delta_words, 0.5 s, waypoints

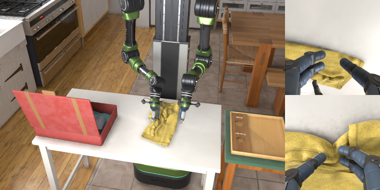R 61 1187 1497, 2 100 0, 24 0 97, 22, tips 0 -20 145, 12 19 147, -12 19 147. L 211 1115 1399, -12 99 3, -14 1 -99, 26, tips 0 22 145, 12 -21 147, -12 -21 147. Base. Camera 1232, -1 56 83, 100 1 0

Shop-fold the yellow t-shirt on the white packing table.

R down 24 tipleft 1 open 1t500500500i500500500m500500500 L right 7 up 1 away 49 cw 1 tipright 1 open 1t500500500i500500500m500500500 B500500500
